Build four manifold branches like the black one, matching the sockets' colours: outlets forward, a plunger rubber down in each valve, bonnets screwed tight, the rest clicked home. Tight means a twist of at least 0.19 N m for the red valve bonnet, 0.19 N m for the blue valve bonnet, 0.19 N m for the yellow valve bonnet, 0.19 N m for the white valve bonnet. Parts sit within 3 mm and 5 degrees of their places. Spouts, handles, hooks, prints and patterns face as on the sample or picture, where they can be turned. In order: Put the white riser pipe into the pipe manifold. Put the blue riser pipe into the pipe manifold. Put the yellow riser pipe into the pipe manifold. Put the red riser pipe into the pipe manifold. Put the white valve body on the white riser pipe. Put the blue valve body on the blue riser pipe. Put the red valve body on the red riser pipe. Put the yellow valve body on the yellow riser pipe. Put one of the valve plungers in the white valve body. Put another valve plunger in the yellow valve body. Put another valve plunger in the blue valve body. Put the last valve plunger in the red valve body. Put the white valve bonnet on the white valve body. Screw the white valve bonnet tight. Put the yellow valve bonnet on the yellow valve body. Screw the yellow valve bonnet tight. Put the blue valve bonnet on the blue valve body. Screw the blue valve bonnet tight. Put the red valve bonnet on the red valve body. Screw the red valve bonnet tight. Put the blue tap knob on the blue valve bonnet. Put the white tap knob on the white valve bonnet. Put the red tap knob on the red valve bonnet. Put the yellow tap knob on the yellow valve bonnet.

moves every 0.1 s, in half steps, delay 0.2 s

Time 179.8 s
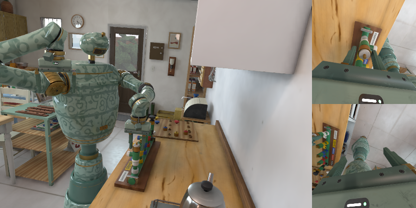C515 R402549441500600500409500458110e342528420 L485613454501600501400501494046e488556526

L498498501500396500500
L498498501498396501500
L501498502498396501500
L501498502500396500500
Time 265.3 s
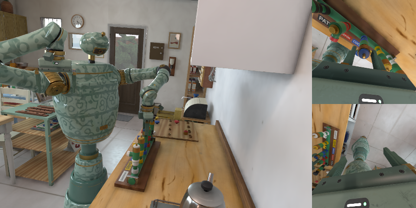C515 R402549441500600500409500458110e342528420 L493612500500600500532500405045e513530564

L501500502500502500460
L499500503500502500460
L498498501500500500460
L500498500500500500490
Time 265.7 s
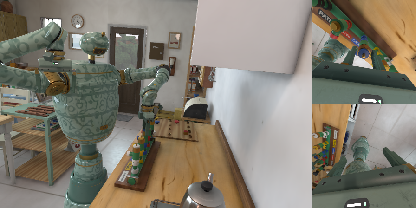C515 R402549441500600500409500458110e342528420 L493612500500600500533500406035e513530564

L498498501500524500490
L498500501500568500490
L500500500500598500500
L500500500500608500500
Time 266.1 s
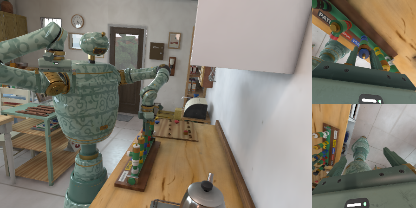C515 R402549441500600500409500458110e342528420 L493612500500600500519500402035e514532565

L498500501500608500500
L498500501500608500500
L500500500500610500500
L501500502500610500500
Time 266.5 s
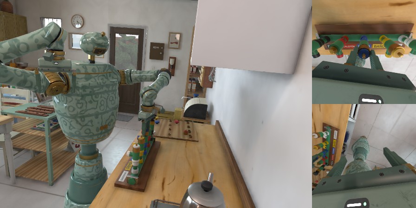C515 R402549441500600500409500458110e342528420 L493612500500600500442500419035e516540566

L501500502500606500500
L501500502500606500500
L501500502500608500500e502538506
L501500502500610500500
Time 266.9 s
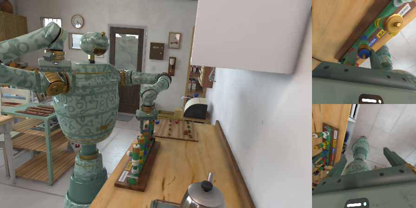C515 R402549441500600500409500458110e342528420 L493612500500600500401500488035e517547568

L501500502500608500500
L501500502500608500500
L501500502500608500500
L501500502500608500500
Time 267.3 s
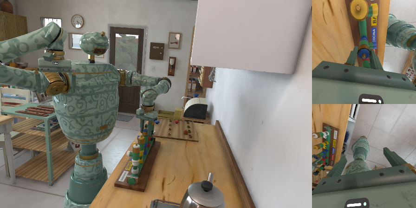C515 R402549441500600500409500458110e342528420 L492612500500600500424500565035e517554568

L501500502500606500500e497536499
L501500502500608500500
L501500502500610500500
L501500502500608500500
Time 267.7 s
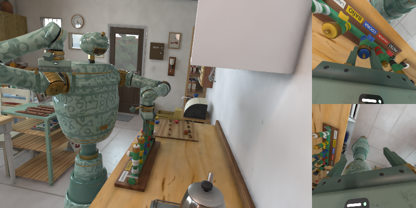C515 R402549441500600500409500458110e342528420 L492613500500600500496500600035e516561569

L500500500500608500500
L500500500500608500500e490536496
L501500502500608500500
L501500502500608500500
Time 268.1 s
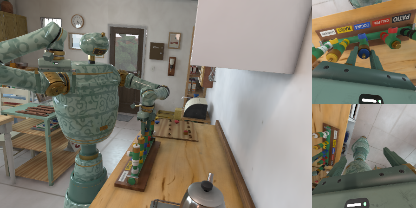C515 R402549441500600500409500458110e342528420 L492613500500600500571500570035e515568568

L500500500500608500500
L502500499500608500500e486536493
L500500500500608500500
L500500500499608498500
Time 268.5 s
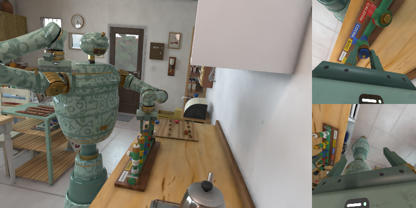C515 R402549441500600500409500458110e342528420 L492613500500600500600500495035e512576567

L500500500499582498500
L502500499500538500500
L500500500500510500500
hold
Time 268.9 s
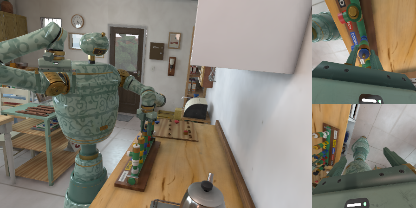C515 R402549441500600500409500458110e342528420 L492613500500600500575501433035e510580566

hold
L500500500500498500510
hold
L500500500
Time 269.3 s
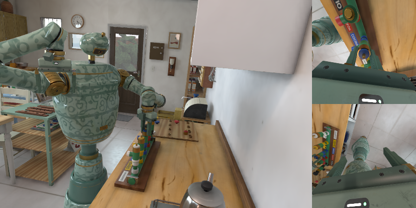C515 R402549441500600500409500458110e342528420 L492613500500600501573501432038e510580566

hold
L501500502500476500500
L499500503500432500500e507486506
L498498501500402500500
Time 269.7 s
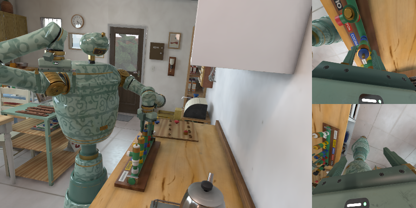C515 R402549441500600500409500458110e342528420 L493613500500600501579501438045e510579567

L500498500499392498500
L500500500500392500500e513470505
L500498500500392500500
L498498501500392500500
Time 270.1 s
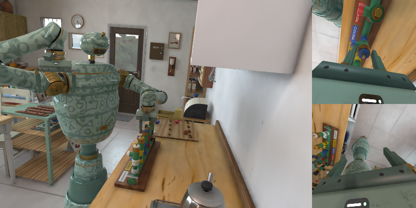C515 R402549441500600500409500458110e342528420 L493613500500600500599500512045e513573568

L498498501500392500500
L501498502500392500500e508472503
L501498502500392500500
L498500501500394500500
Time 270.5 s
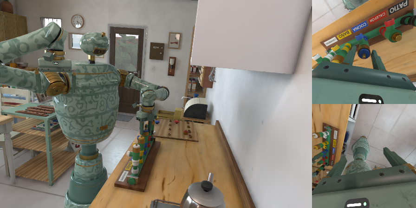C515 R402549441500600500409500458110e342528420 L493613500500600500558500581045e515566568

L500498500500392500500
L500498500500392500500
L500498500500392500500e503476501
L498498501500394500500
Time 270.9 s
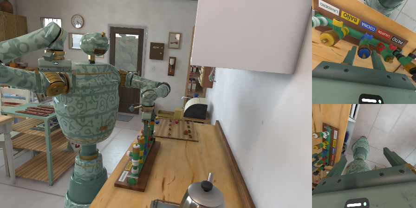C515 R402549441500600500409500458110e342528420 L493613500500600500480500598045e517558568

L499500503500392500500
L500498500500392500500
L500498500500392500500
L498498501500392500500
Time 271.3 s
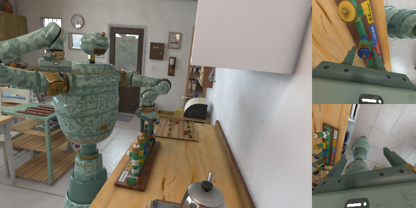C515 R402549441500600500409500458110e342528420 L493613500500600500414500551045e517552568

L498498501500394500500
L498500501500392500500
L500500500500392500500
L501498502500392500500e497472497
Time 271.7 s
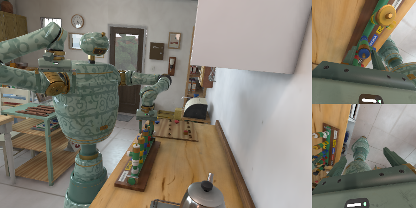C515 R402549441500600500409500458110e342528420 L493613500500600500404501472045e516544567

L499498503500392500500
L498498501500392500500
L500498500500392500500
L500500500498392501500
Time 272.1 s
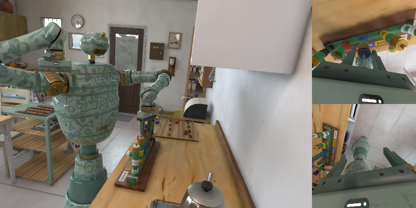C515 R402549441500600500409500458110e342528420 L493613500500600501456501410045e515537566

L498498501498394501500
L498498501500418500500
L500498500500460500500
L500500500500490500500
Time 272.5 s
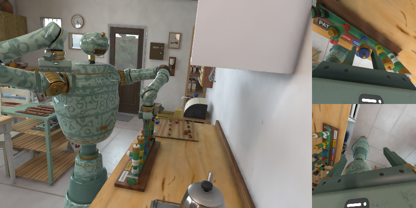C515 R402549441500600500409500458110e342528420 L493612500500600500529500404045e513530564

hold
L501500502500500500495
hold
L498498501500502500495
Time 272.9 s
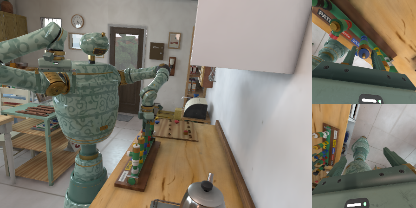C515 R402549441500600500409500458110e342528420 L493613500500600500534500406040e513530564

hold
L498498501500500500495
hold
L498498501500524500500
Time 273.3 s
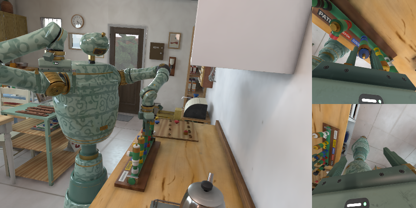C515 R402549441500600500409500458110e342528420 L493613500500600500533500406036e513530564

L498498501500568500500
L498498501500598500500e513540512
L498498501500608500500
L498498501500610500500
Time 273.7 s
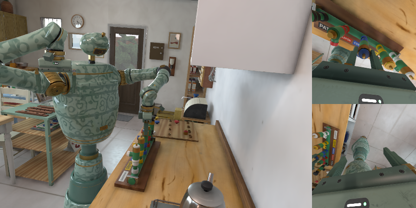C515 R402549441500600500409500458110e342528420 L493613500500600500490500401036e515535565

L498500501501608502500
L498500501501608502500
L499500503500608500500
L499500503500608500500
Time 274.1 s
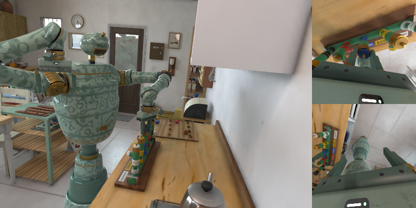C515 R402549441500600500409500458110e342528420 L493613500500600501420500441036e516542567

L501500502500608500500
L501500502500608500500
L501500502500608500500
L501500502500608500500
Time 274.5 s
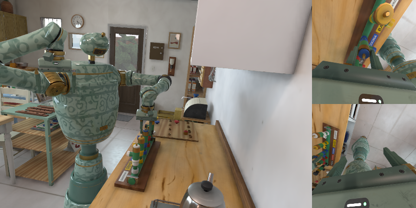C515 R402549441500600500409500458110e342528420 L493613500500600500402500519036e517549568

L501500502500608500500
L501500502500608500500
L501500502500608500500e497538503
L501500502500608500500
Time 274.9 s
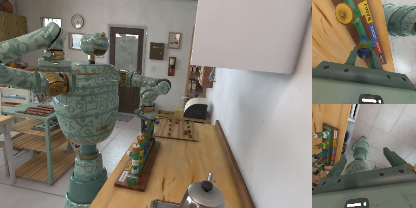C515 R402549441500600500409500458110e342528420 L492613500500600500447500585036e517555568

L501500502500608500500
L501500502500608500500
L503500501502608499500
L503500501502610499500e492534497
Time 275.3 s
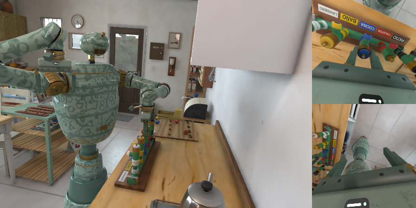C515 R402549441500600500409500458110e342528420 L492613500500600500527500596036e516563569

L503500501500608500500
L502500499500608500500
L502500499500608500500
L502500499500608500500e488536496
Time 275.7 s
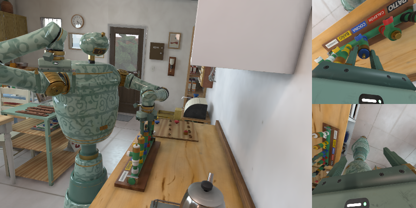C515 R402549441500600500409500458110e342528420 L492613500500600500589500545036e514570568

L500500500500608500500
L500500500500608500500
L500500500500608500500
L500500500500584500500
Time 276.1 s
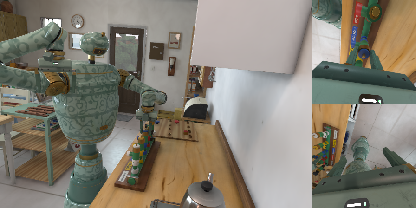C515 R402549441500600500409500458110e342528420 L492613500500600501594500465036e512577567

L500500500500540500500
hold
hold
L500500500500500500510
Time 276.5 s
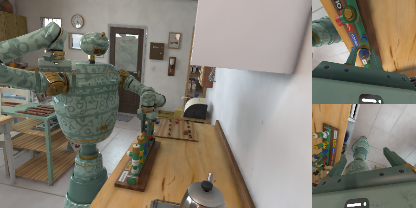C515 R402549441500600500409500458110e342528420 L493613500500600501573500432036e510580567

hold
hold
hold
L498500501500492500500e498506501
L500500500500454500500e503494503
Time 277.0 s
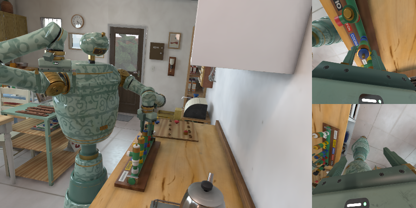C515 R402549441500600500409500458110e342528420 L493613500500600501573501432046e510580567

L500498500500412500500
L501498502500394500500
L499498503500394500500e513470505
L498498501499392498500
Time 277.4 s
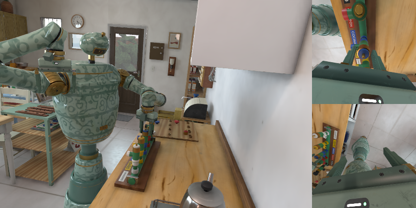C515 R402549441500600500409500458110e342528420 L493613500500600501596500471046e512575567

L500498500500392500500
L500498500500392500500
L500498500500392500500e507472501
L500498500500392500500
